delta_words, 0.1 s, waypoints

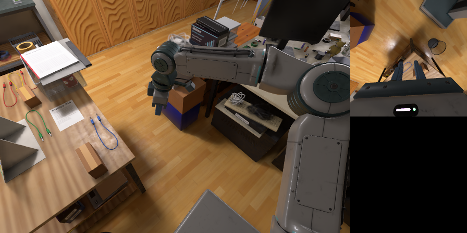R -62 499 410, -18 98 2, -6 1 -100, 29. Base. Head 42 53. Camera 1611, 0 80 60, 100 0 0

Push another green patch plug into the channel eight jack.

R right 0 B520500527 E497500
